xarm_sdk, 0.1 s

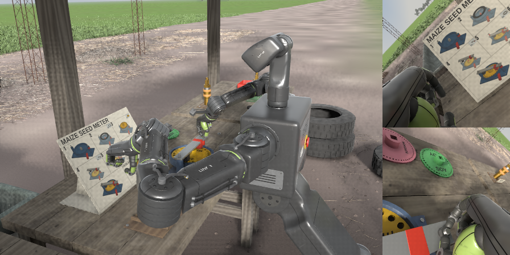R 429 -352 99, 7 -5 -100, 72 -69 8, 5, tips 17 32 106, 18 60 108, 7 45 63, -10 43 56, -22 42 51. L 453 249 202, 26 2 -96, -96 9 -26, 15, tips 17 -26 106, 17 -69 108, 6 -43 74, -10 -40 66, -22 -39 60. Base. Camera -180 1049 714, 40 -85 -35, -91 -42 -2
right.set_servo_cartesian([428.9, -351.9, 99.2, 175.3, -0.6, 46.5])
right.set_gripper_position(44)
right.move_thumb(16.7, 32.4, 106.4)
right.move_index(18.1, 60.0, 107.7)
right.move_middle(6.7, 44.8, 62.8)
right.move_ring(-9.8, 43.0, 55.7)
right.move_little(-22.0, 41.7, 50.8)
left.set_servo_cartesian([453.2, 249.3, 202.4, -164.8, 2.3, -95.0])
left.set_gripper_position(135)
left.move_thumb(17.5, -25.8, 106.4)
left.move_index(17.1, -68.7, 108.1)
left.move_middle(6.3, -43.4, 74.2)
left.move_ring(-10.0, -40.0, 66.1)
left.move_little(-21.6, -38.6, 59.8)
base.move(0.0, 0.0, 0.0)

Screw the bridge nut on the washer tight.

right.set_servo_cartesian([428.2, -351.5, 99.4, 174.7, -0.2, 20.5])
right.set_gripper_position(0)
right.move_thumb(18.2, 42.3, 102.0)
right.move_index(19.8, 49.4, 101.8)
right.move_middle(6.7, 44.8, 62.7)
right.move_ring(-9.9, 43.2, 55.6)
right.move_little(-21.3, 40.9, 51.6)
left.set_servo_cartesian([453.2, 250.4, 201.8, -164.8, 2.3, -95.0])
left.set_gripper_position(136)
left.move_thumb(17.4, -25.7, 106.4)
left.move_index(17.1, -68.7, 108.0)
left.move_middle(6.3, -43.1, 74.0)
left.move_ring(-10.1, -40.7, 65.1)
left.move_little(-21.2, -39.0, 59.4)
